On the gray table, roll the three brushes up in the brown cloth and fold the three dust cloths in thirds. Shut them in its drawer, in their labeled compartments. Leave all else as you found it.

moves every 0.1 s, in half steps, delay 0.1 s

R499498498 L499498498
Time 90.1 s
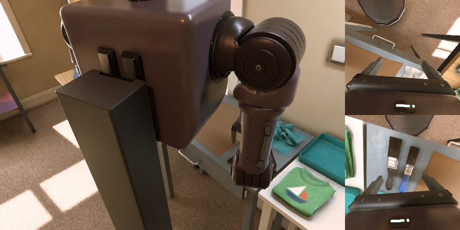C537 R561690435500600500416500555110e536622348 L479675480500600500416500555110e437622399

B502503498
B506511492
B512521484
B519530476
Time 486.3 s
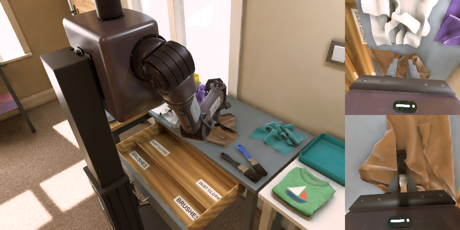C537 R536703494500600500420500440024e506636411 L504686511519598492579490560028e419619528

hold
R500498497500500500497
hold
hold
hold
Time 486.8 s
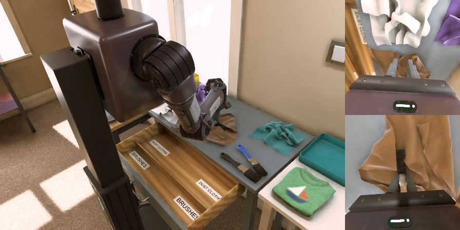C537 R536703494500600500420500440021e506636411 L504686511519598492579490560028e419619528

hold
R500498497500500500497
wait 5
R500490493501500498500
R500480490504500495500
R500476487505500496500
R500476487505498496500
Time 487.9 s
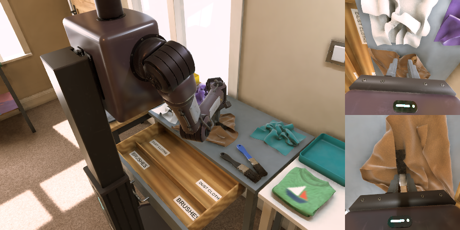C537 R536700493502600501420502440021e505638408 L504686511519598492579490560028e419619528

R501474486504500495500
R502476484504500495500
R502476484504500495500
R502476484504500495500
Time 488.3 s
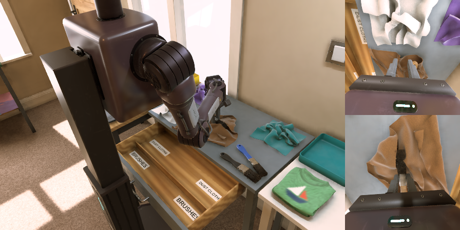C537 R536695490505600504420507440021e503639403 L504686511519598492579490560028e419619528

R502476484504500495500
R502478484502500497500
R501486488
hold
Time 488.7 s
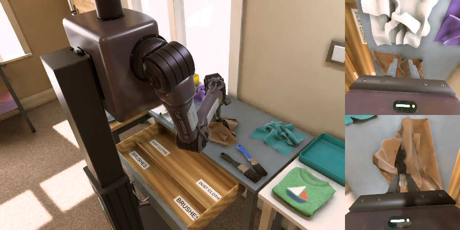C537 R537691487508599507421510440021e502640400 L504686511519598492579490560028e419619528

R500498497
hold
hold
hold
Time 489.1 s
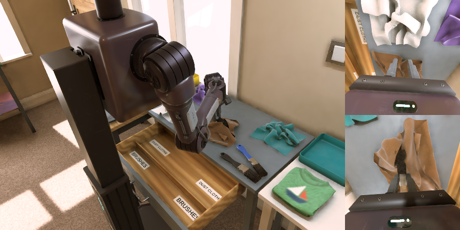C537 R537691487508599506421510440021e502640400 L504686511519598492579490560028e419619528

R500498497501500498500
hold
R502498497500504500500 L494500491503500500506
R504498498502510501500 L481504478507500500500e493490510
R506496499503514500500 L472508471509498502500e489482514
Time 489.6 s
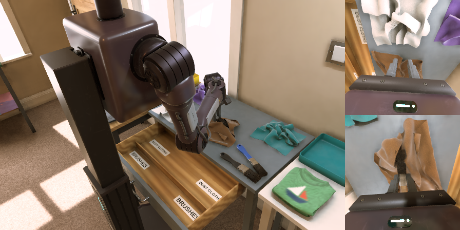C537 R537690487509599506419511442021e502640400 L503686510519598493579489560028e418618529

R505496496503516500500 L472508471509498502500e492484514
R507496498503516500500 L470508470509498502500e494490508
R507498498503516500500 L471508468509500502500
R507496498503516500500 L471508468509500502500
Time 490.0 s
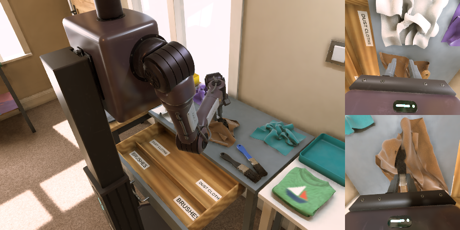C537 R538690487509599507414512451021e502640400 L498688505518598499579486560034e416616531

R505496496503516500500 L471508468510498500500
R507496498503518502500 L473512469509498502500
R510498500503524502500 L476522472505500506500
R512498501503530502500 L479530471504500508500
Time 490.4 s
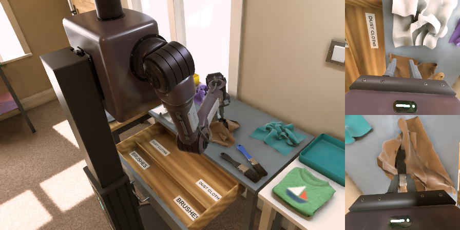C537 R540690487510599508408512463021e503640399 L492690499517598506578483560034e414618529

R513498500503532502500 L481530473502498507500
R511498499503530502500 L483530477500498507500
R510498497504528501500 L491528488498500506500
R507498498504528501500 L498526493498500506500
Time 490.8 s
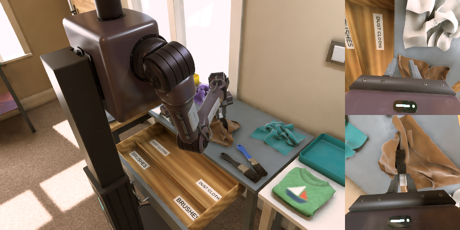C537 R543690488510599507402511485021e503640400 L488697493511599508579486560034e415621526

R507498498503526502500 L501526496496500505500
R505498496502520501500 L500520497496500505500
hold
R500498497500502500500
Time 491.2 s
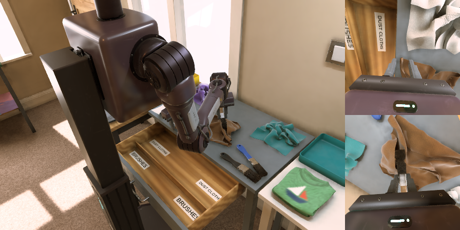C537 R544690488510599508401510504021e503640400 L487703493507600505579491560034e417623524

hold
hold
hold
L501500498500500500495
hold
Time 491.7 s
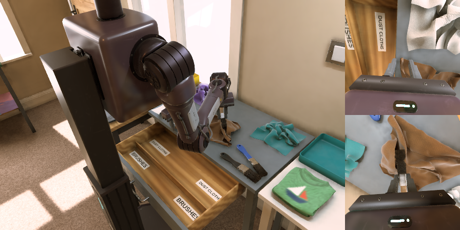C537 R544690488510599508401510505021e503640400 L487703493507600505579492560034e417623524

L500498497
hold
L498498499501500498495
hold
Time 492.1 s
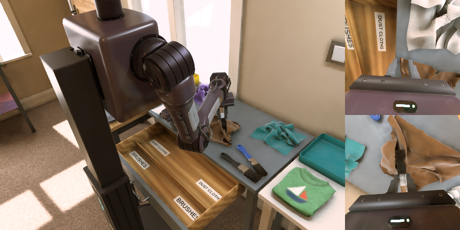C537 R544690488510599508401510505021e503640400 L487703493507600505579491560024e417623524

L500500497500500500495
hold
L500498497500500500495
hold
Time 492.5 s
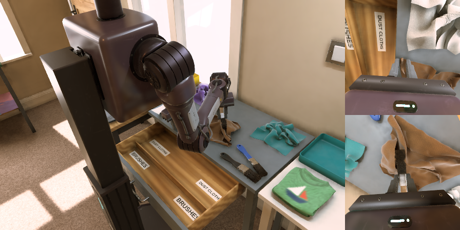C537 R544690488510599508401510505021e503640400 L487703493507600505579491560014e416623524

L498498499500500500496
hold
L500498497500500500497
hold
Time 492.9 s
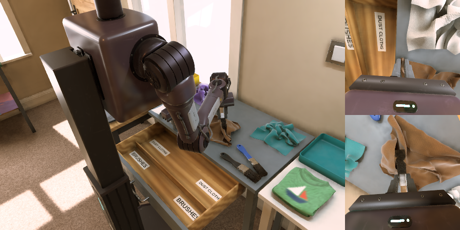C537 R544690488510599508401510505021e503640400 L487703493507600505579491560004e416622525

L500500497500500500497
hold
hold
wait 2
L500498497502500501504
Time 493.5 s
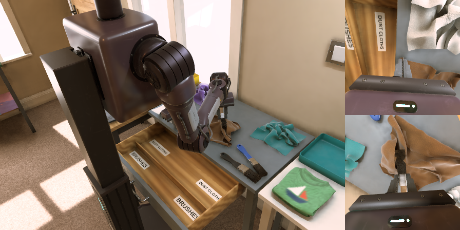C537 R544690488510599508401510505021e503640400 L487703493507600505579491560002e416623525

hold
hold
L500498500
hold
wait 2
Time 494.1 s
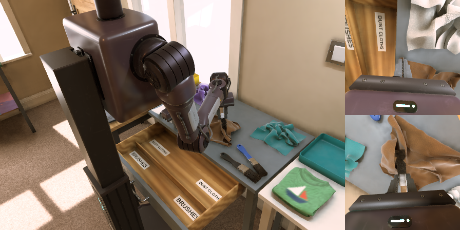C537 R544690488510599507401510505021e503640400 L487703493506600505579492560002e417623524

hold
hold
R500498497500500500493
hold
hold
R498498499500500500504
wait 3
R502498497503502500500
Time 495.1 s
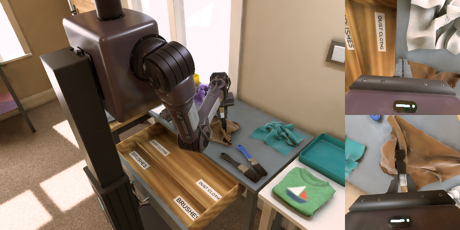C537 R544690488510599507401509505020e503640400 L487703493506600505579492560002e417623524

R508496496502506501500
R509496494500508500500
R510496497500508500500
R511496496502508501500
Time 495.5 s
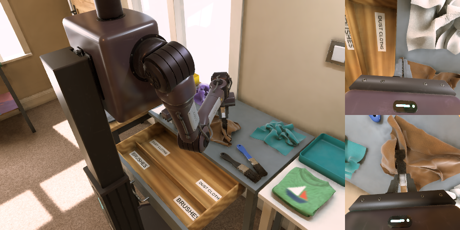C537 R546689487510599507401509510021e504640401 L487703493506600505579492560002e417623524

R511496496502508501500
R508496496502506501500
R508494496500506500500
R509496494499508502500
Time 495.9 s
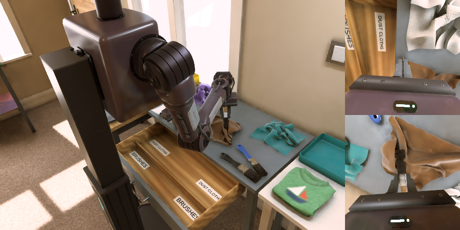C537 R548689487509599508401508515021e504640401 L487703493506600505579492560002e417623524

R511496496500508503500
R510496497502508501500
R510496497500508500500
R509496494500506500500
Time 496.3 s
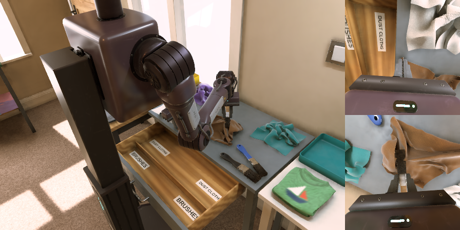C537 R550688487509599507402507521021e504639402 L487703493506600505579492560002e417623524

R509496494
R511496496500502500500
R511496496
R510496497
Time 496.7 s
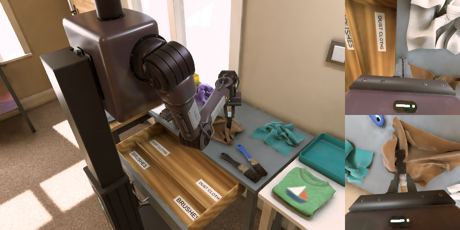C537 R553688486509599506403507524021e505639403 L487703493507600505579492560002e417623524

R508498496502502501500
R509496494
R509498494
R511496496501502498500
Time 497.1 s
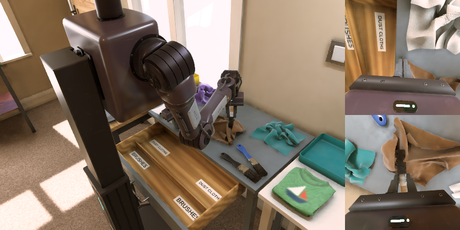C537 R555688486508599507403506525021e505639403 L487703493507600505579492560002e417623524

R511496496
R511496496500502500500
R509498494
R508498496
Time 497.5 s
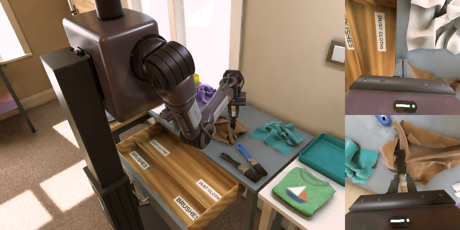C537 R558688485508599507404506526021e506638404 L487703493507600505579492560002e417623524

R511496496
R511496496500502500500
R511496496
R508496496
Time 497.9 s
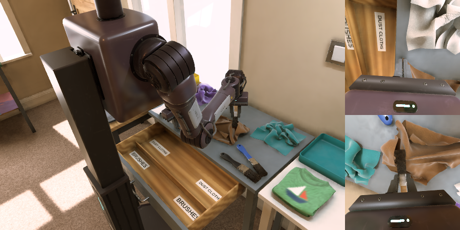C537 R559687485508599507404506527021e507638404 L488703493507600505579491560002e417623524

R504496498501500498500
R500498497
hold
hold
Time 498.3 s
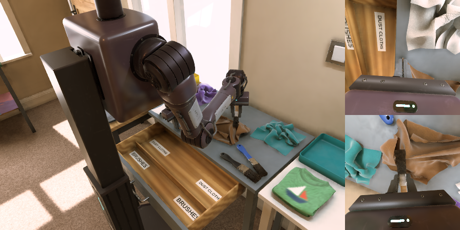C537 R560687485508599507404506528021e507638404 L488703493507600505579491560002e417623524

hold
hold
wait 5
R502496497
R505494496
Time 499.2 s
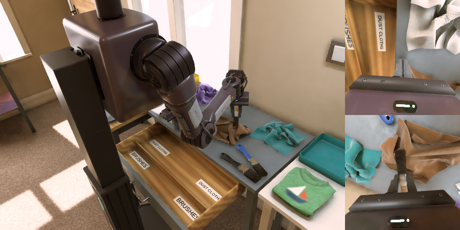C537 R560687485508599507404506528021e507638404 L487703493507600505579491560002e417623524

R505494496
R505494496
R506494495500500497500
R506492495
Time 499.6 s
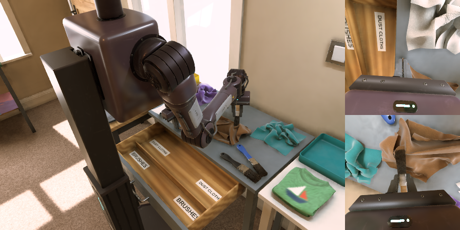C537 R562686485509599507404507528021e508638404 L488703493507600505579491560002e417623524

R508492496
R508492496 L497500498500500500500
R506494495
R506494495501498498500
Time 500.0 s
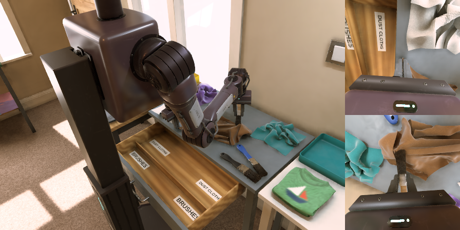C537 R563685484509599507404507528021e508638405 L487703493507600505579491560002e417623524

R508492496
R506492495
R505492496
R507494498500500497500
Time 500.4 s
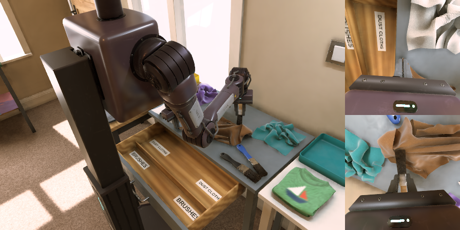C537 R565684484510599508404507528021e508638405 L488703492507600505579491560002e417623524

R508494496
R508492496
R506492495501498498500
hold
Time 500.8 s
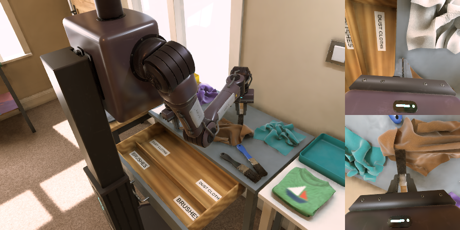C537 R566683484511599508405508529021e509637405 L487703493507600505579491560002e417623524

R500498497
hold
hold
hold
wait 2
